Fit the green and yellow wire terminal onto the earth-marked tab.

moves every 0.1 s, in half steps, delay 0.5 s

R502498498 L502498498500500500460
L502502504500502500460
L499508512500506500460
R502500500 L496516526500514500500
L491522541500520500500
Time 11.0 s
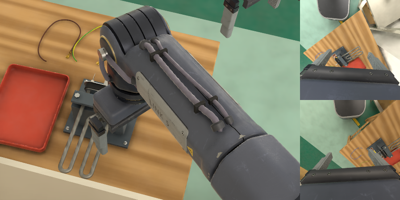C560 R552680397500600500421500439110e628610382 L499682339500600500421500439110e538606273

L488532555500526502460
L485540567500534502460
L485544575502538500460
L484548577502538500465
L482546577502538500500
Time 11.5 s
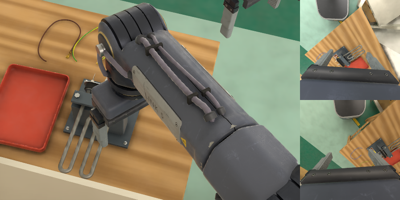C560 R552680397500600500421500439110e628610382 L498684343500600500417500445093e536606276

L482546577500538500500
L483546575500538502500
L482548577502538502500
L482546579502538500500
L482546577502538500500
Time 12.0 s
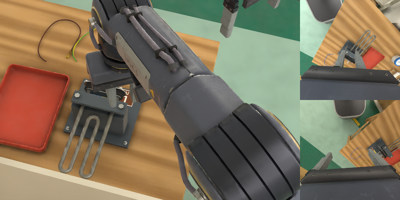C560 R552680397500600500421500439110e628610382 L494696363500600500403500475022e526611294

L482548577502540500500
L483548575502538502500
L482548577502538502500
L482548577502538502500
L483552575500540500500
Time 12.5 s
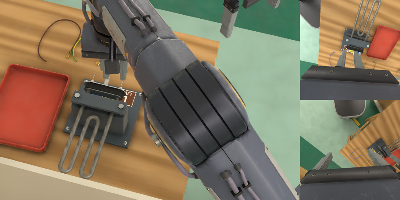C560 R552680397500600500421500439110e628610381 L489711386500600500401500514022e515625318

L483554573500540500500
L485554569502534502500
L485558565502530502500
L488562551502522502500
L494566532
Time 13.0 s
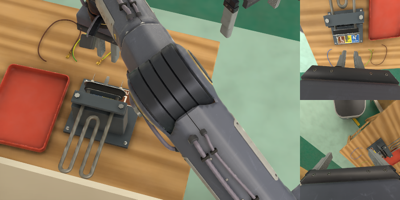C560 R552680397500600500421500439110e628610381 L484725408500600500413500549022e511645337

L497558516
L500552506
L500538500
L500524498
L500512496500500500500
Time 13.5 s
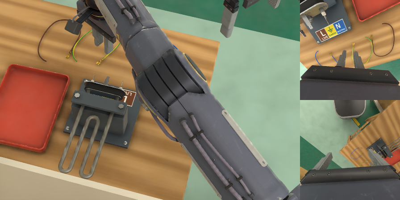C560 R552680397500600500421500439110e628610381 L481741423500600500426500568022e515671353

hold
hold
hold
hold
L502506498500498500500
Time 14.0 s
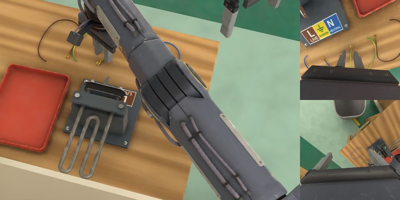C560 R552680397500600500421500439110e628610381 L481751424500600500426499568022e517679354

L504512498500496500500
L504514496500496500500
L502512496
L502510496500498500500
L502506496
L502502496
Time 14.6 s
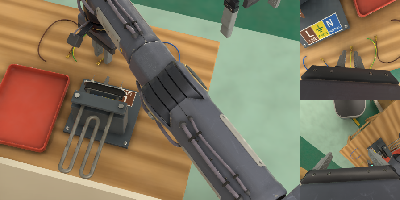C560 R552680397500600500421500439110e628610381 L481752424500600500426500567022e517681355

hold
hold
L502500496500500500486
hold
hold
hold
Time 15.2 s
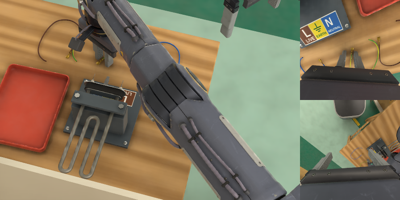C560 R552680397500600500421500439110e628610381 L481755424500600500424500565022e517683355

hold
hold
L502500498500500500494
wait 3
L504494496
L504486496
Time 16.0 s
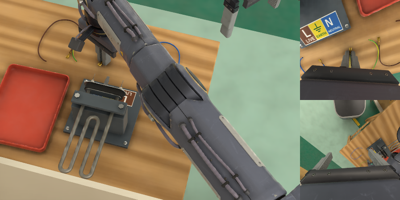C560 R552680397500600500421500439110e628610381 L481755424500600500424500565006e517683355

L500472498502496500500
L502464498502492500500
L505456492500486500500
L507450486500480500500
L510446475500474500500
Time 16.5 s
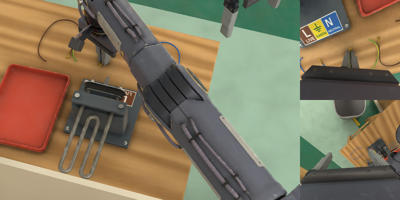C560 R552680397500600500421500439110e628610381 L481755424500600500424500565003e517683355

L515444461500468500500
L518448451500468500500
L518454447498468498500
L518464449498472498500
L515470453500476500500
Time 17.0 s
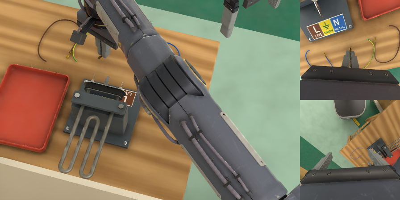C560 R552680397500600500421500439110e628610381 L481745423500600500418499557003e515673353

L513480457500486500500
L511488461
L508494471
L505496480
L505498490
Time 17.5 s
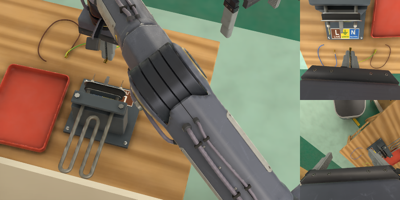C560 R552680397500600500421500439110e628610381 L485733411500600500405500531003e512649341

hold
hold
hold
hold
hold
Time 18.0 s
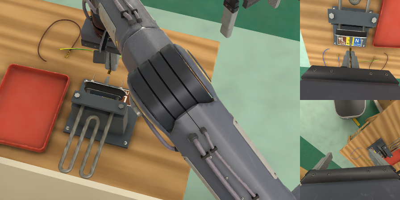C560 R552680397500600500421500439110e628610381 L487730402500600500403500525003e511640333

L502496498
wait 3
L500500496
L498500494500498500500
L498500494
L500500494500500500500
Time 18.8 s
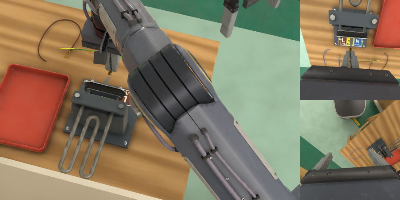C560 R552680397500600500421500439110e628610381 L487729402500600500403500525003e511640333

L500498494
L501498492e492504495
L499500490498500500500
L499500490
L499500490
hold
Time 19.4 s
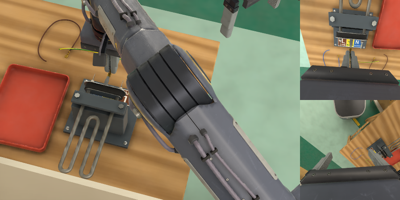C560 R552680397500600500421500439110e628610381 L487730401500600500403500525003e511640332

hold
L497500488496500502500
R502498498 L495502482494500502500
L492504477
L490504473494498502500
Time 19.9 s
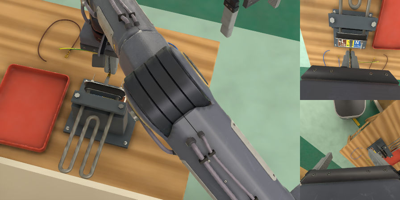C560 R552680397500600500421500439110e628610381 L486730400500600501403500525003e510640331

L488504469492498501500
L486504465
L487504463490500503500
L485506459
L483506459
L483506459488498501500
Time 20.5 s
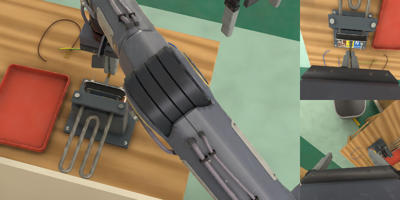C560 R552680397500600500421500439110e628610381 L486730400500600500403500525003e510640331

hold
hold
hold
L488506471490498503500
L492504477492498501500
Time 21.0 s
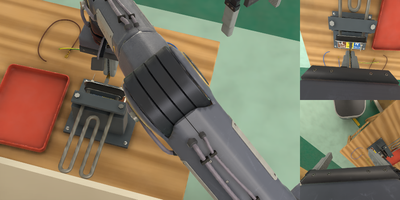C560 R552680397500600500421500439110e628610381 L486730398500600501403500526003e510639330

L495502484496498502500
L499500490498498502500
L500498496498500500500
R500500498 L502496500498500500500
L504496502500500500500
L506496504
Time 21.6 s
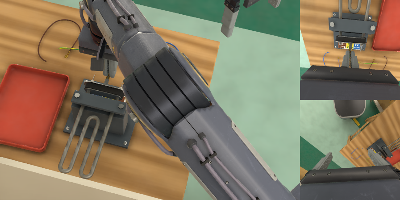C560 R552680397500600500421500439110e628610381 L486730398500600500403500525003e510639330

R504498500
hold
hold
hold
L504496502
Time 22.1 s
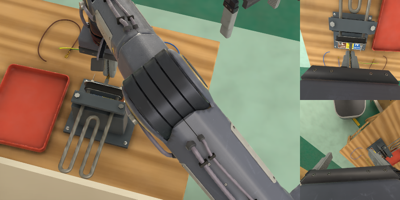C560 R552680397500600500421500439110e628610381 L486730398500600500403500525003e510639330

R500500498 L502496498500500500521
L502498498
hold
hold
R502498498
L500498498
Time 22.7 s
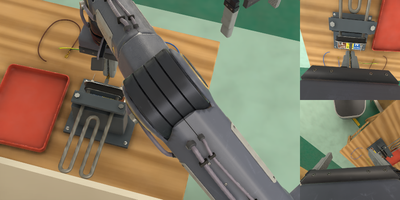C560 R552680397500600500421500439110e628610381 L486730398500600500403500525003e510639330

L502496500500500500526
L502488500
L502476498
L504456494
L509436491
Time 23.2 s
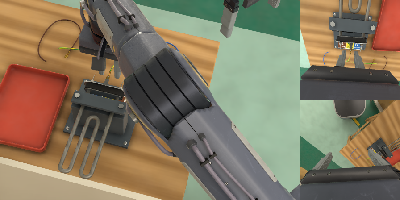C560 R552680397500600500421500439110e628610382 L486730398500600500403500525024e510639330

L513420485
L518410479
L518416477
L515432481
L511452487
